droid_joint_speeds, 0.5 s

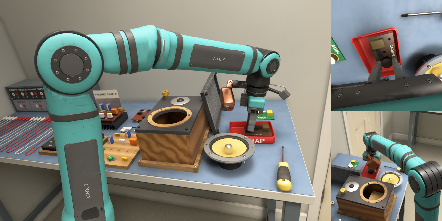R joints 44 4 104 5 77 -140, 506 -408 53, -1 14 -99, -100 -8 0, 29. Camera -232 -413 476, 84 36 -42, 33 -93 -15

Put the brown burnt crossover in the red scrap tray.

[0.00, 0.01, 0.03, 0.00, -0.04, -0.01, 1.00]
